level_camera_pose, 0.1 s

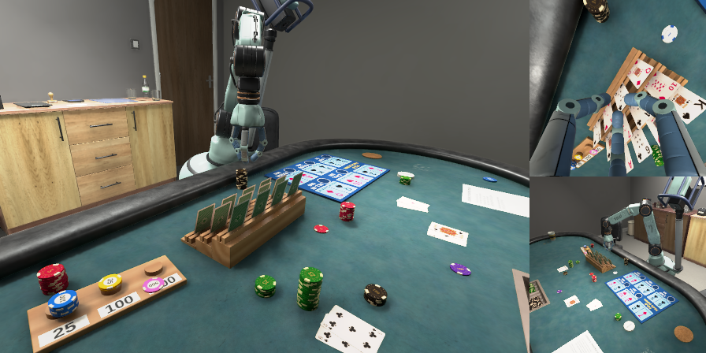R -40 227 754, 0 100 1, 81 1 -58, 23, tips 0 -20 146, 17 10 146, -17 10 146. Base. Camera 1148, 2 35 94, 100 -5 0
R490557439500600501581501442023t500500500i500500500m500500500 B500500500

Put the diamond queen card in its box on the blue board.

R500563440500600501581500442023t500501501
